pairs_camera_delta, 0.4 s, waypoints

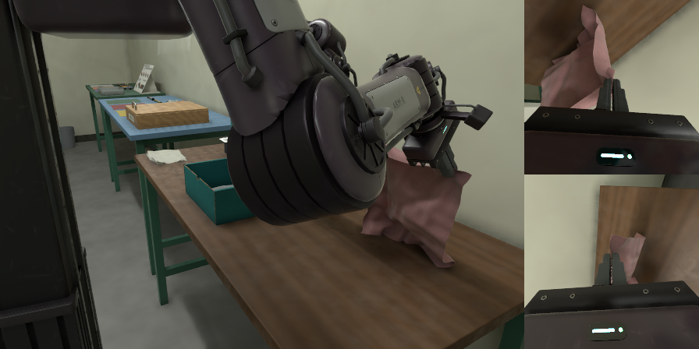R 342 -11 652, 58 60 55, -54 79 -30, 2. L 249 -67 809, 58 61 54, 13 -73 68, 2. Base. Camera 446, 0 -94 -33

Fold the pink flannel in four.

R: position x=-25 y=+37 z=-2 rotation rx=+0.1 ry=+0.7 rz=+1.9 grip=-1 | L: position x=-25 y=+37 z=-2 rotation rx=-0.9 ry=-0.6 rz=+1.8 grip=-2 | base forward=+0 left=+0 turn_left=+0.0
